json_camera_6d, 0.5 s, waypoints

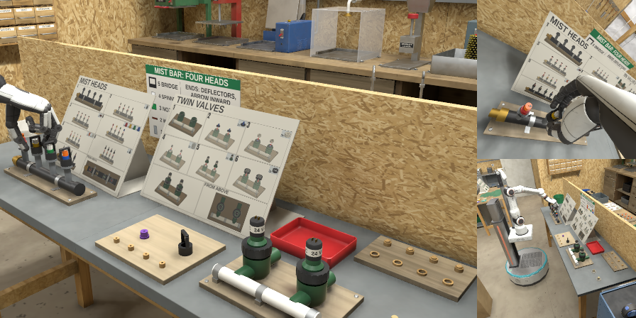R -594 -45 1462, 2 94 35, 85 -19 48, 35, tips 21 38 176, 34 94 178, 9 95 178, -14 58 89, -31 56 80. Base. Camera 581, 0 -94 -35
{"arm": {"position": [-0.594, -0.045, 1.462], "rotation": [-0.519, -0.294, 0.803, 0.855, -0.195, 0.481], "gripper": 0.035, "thumb": [0.021, 0.038, 0.176], "index": [0.034, 0.094, 0.178], "middle": [0.009, 0.095, 0.178], "ring": [-0.014, 0.058, 0.089], "little": [-0.031, 0.056, 0.080]}, "base": [0.000, 0.000, 0.000]}

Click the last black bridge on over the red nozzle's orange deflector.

{"arm": {"position": [-0.594, -0.063, 1.455], "rotation": [-0.519, -0.293, 0.803, 0.855, -0.194, 0.481], "gripper": 0.035, "thumb": [0.021, 0.038, 0.176], "index": [0.034, 0.094, 0.178], "middle": [0.009, 0.095, 0.178], "ring": [-0.014, 0.057, 0.093], "little": [-0.030, 0.055, 0.085]}, "base": [0.000, 0.000, 0.000]}
